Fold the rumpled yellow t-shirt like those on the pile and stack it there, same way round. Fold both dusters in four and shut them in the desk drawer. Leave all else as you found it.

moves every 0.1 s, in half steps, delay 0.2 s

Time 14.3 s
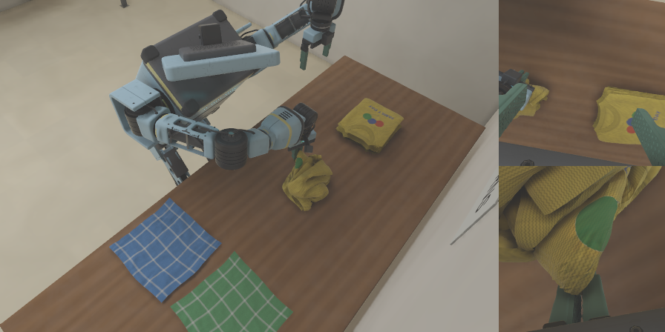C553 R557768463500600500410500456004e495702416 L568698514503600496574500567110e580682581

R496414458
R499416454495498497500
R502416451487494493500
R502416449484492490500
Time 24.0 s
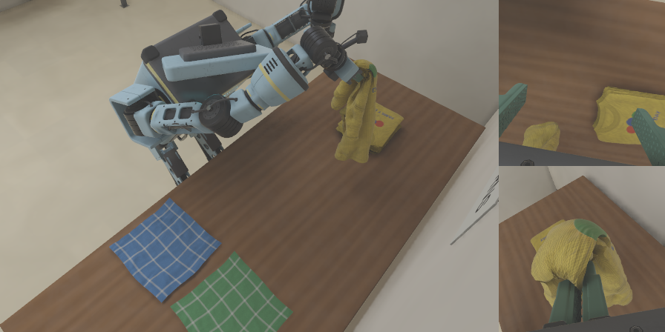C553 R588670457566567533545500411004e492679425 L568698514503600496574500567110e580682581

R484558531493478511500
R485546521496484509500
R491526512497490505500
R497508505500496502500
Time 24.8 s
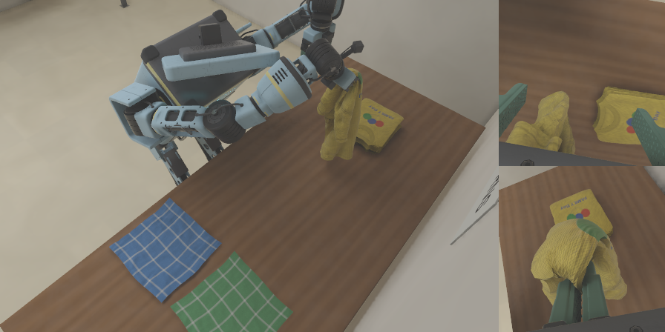C553 R585683465553574541561500421004e493683423 L568698514503600496574500567110e580682581

hold
hold
hold
hold
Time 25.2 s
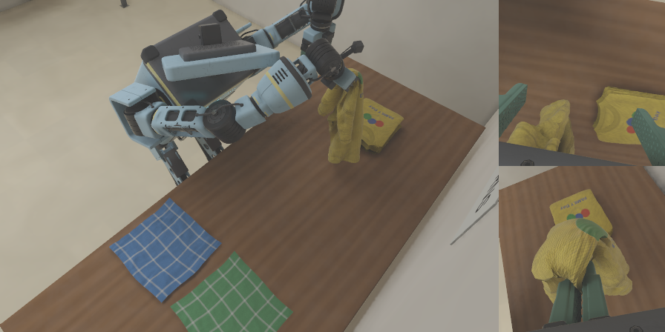C553 R585683465553574541561500421004e493683423 L568698514503600496574500567110e580682581

hold
hold
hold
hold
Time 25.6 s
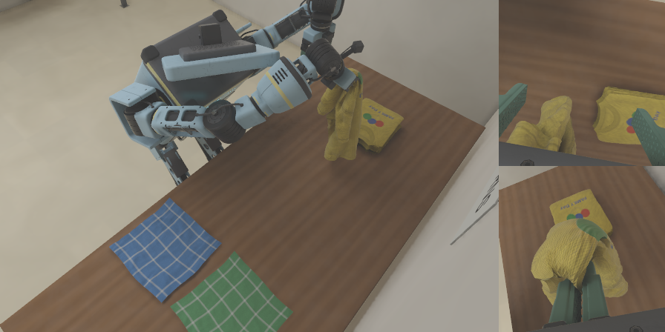C553 R585683465553574541561500420004e493683423 L568698514503600496574500567110e580682581

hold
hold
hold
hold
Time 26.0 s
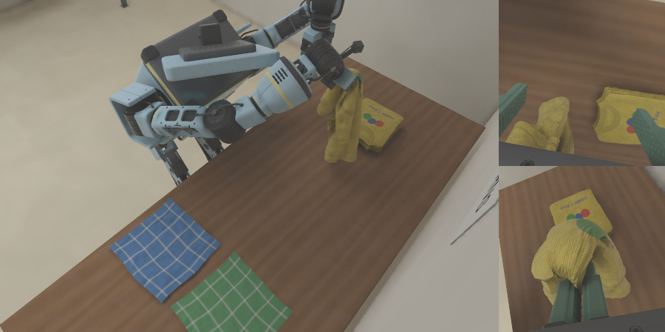C553 R585683465553574541561500420004e493683423 L568698514503600496574500567110e580682581

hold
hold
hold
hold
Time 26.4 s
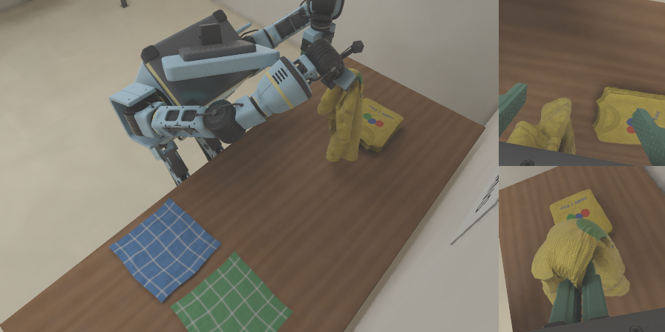C553 R585683465553574541561500420004e493683423 L568698514503600496574500567110e580682581

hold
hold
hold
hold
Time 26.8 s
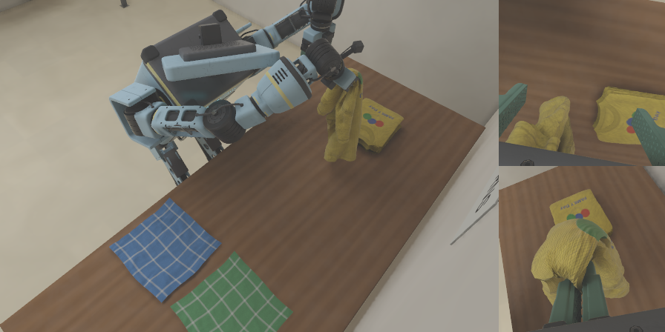C553 R585683465553574541561500420004e493683423 L568698514503600496574500567110e580682581

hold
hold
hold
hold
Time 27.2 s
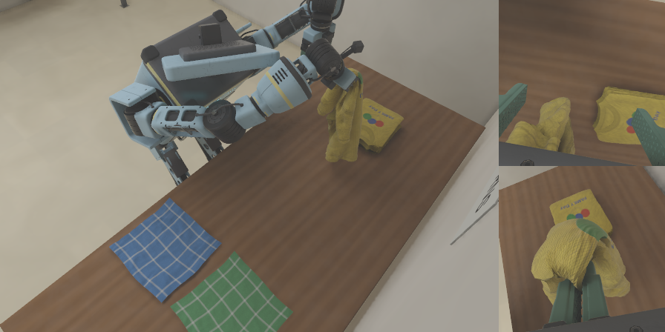C553 R585683465553574541561500420004e493683423 L568698514503600496574500567110e580682581

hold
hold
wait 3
R498520501497498503500
R493542502494496507500
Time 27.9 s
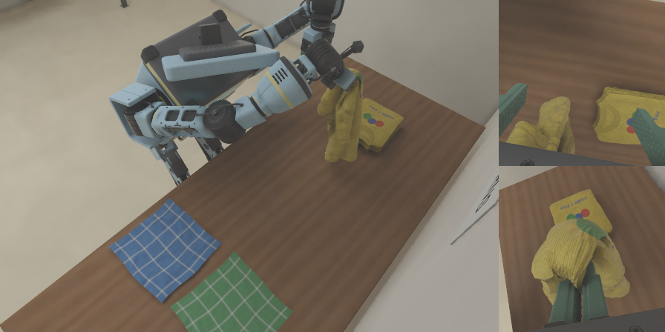C553 R585683465553574541561500420004e493683423 L568698514503600496574500567110e580682581

R487562501491496512500
R480574497488494514500
R469576484488494514500e492528465
R460570470489496512500e481526452
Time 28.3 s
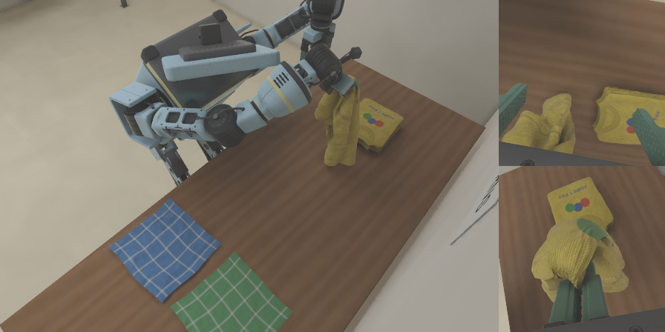C553 R583694465547580538563500422004e494688420 L568698514503600496574500567110e580682581

R453562458491496512500e472526446
R450560453491496512500
R448558452489496510500
R448560452489496510500
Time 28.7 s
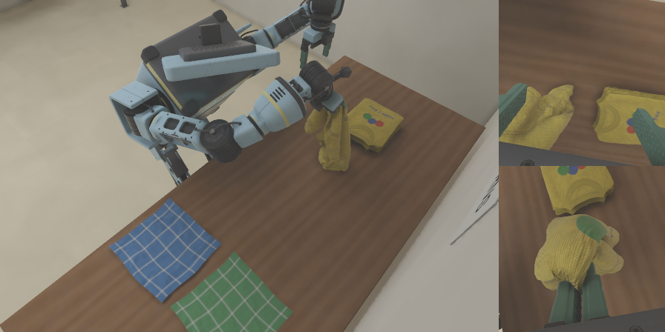C553 R574709458539586533565500424004e488694409 L568698514503600496574500567110e580682581

R448558452491496512500
R448558452491496512500
R448558452489496512500
R448558450489496512500e460518461
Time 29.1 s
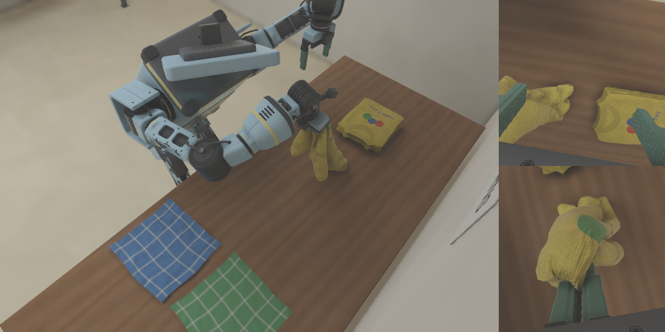C553 R562722447531591527567499426004e481701398 L568698514503600496574500567110e580682581

R448556450491498510500
R448556452491498510500
R448558452489496512500
R448558450489496512500
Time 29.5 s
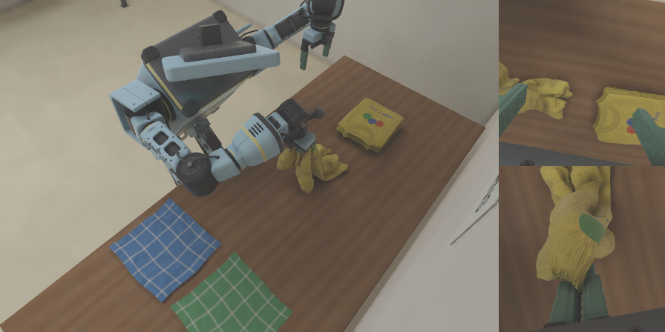C553 R550735437523595520568499427004e472706390 L568698514503600496574500567110e580682581

R450558451491496510500
R448558452491496510500
R448558452489496512500e456518477
R450556451489496512500e461510482
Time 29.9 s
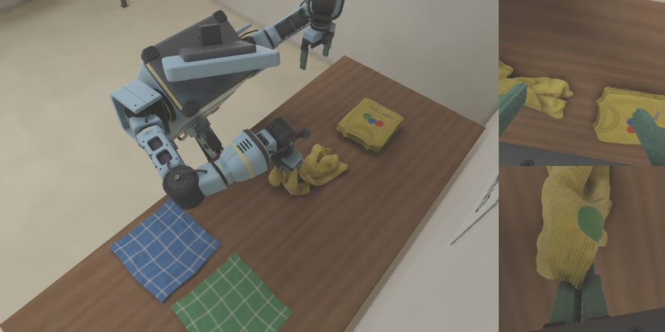C553 R539748426515598514571500429004e462712384 L568698514503600496574500567110e580682581

R450556453489496510500
R448558452489498510500
R448560450489498512500
R452558453491496510500
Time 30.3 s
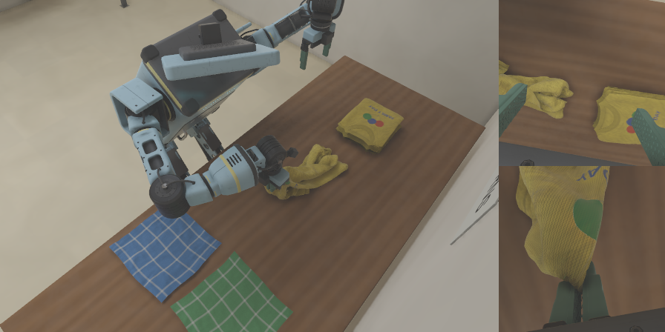C553 R527760416507600506572499431004e453716380 L568698514503600496574500567110e580682581

R455562456494496507500
R462564460
R471554468498500501500
R480538479
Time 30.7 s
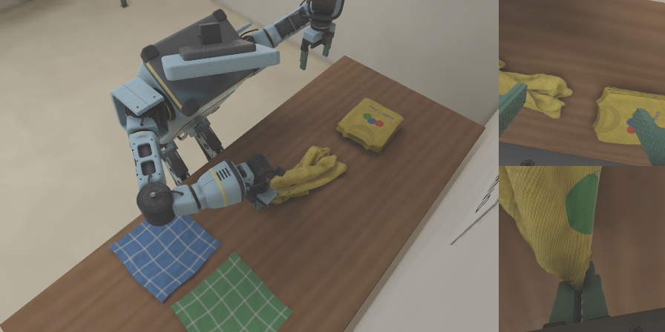C553 R517774405500600501574500433004e443722378 L568698514503600496574500567110e580682581

R492520490500500500500e488502497
R497508497
hold
hold
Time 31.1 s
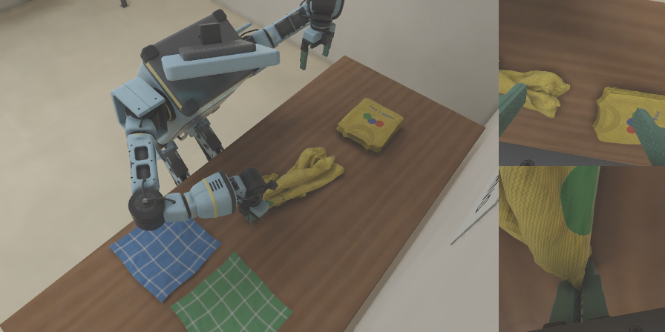C553 R513781401500600500574500432004e440724377 L568698514503600496574500567110e580682581

hold
R500498500500500500525
R499494498500500500540
R493480494500500500540
R486460490500500500540
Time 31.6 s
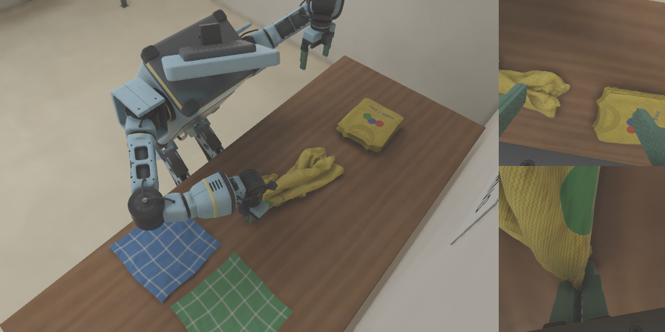C553 R513781401500600500574500432020e440723377 L568698514503600496574500567110e580682581

R482436487500502500540
R482416489502506499540
R486406497505510497540
R491404504505514495532e488454499
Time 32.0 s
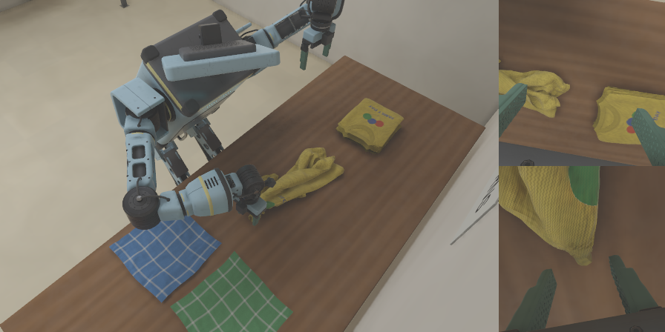C553 R510768399501600501572500431078e436718376 L568698514503600496574500567110e580682581

R494404507505516495500
R494406507505516495500
R494424507505512495500
R497446505503508497500
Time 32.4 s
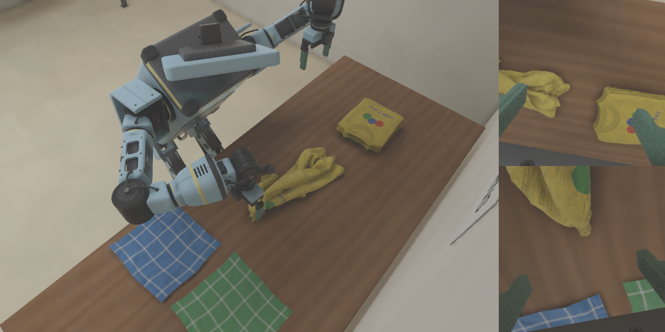C553 R508749400504600504565500424110e434709376 L568698514503600496574500567110e580682581

R500474502
R500492500500502500500
hold
hold
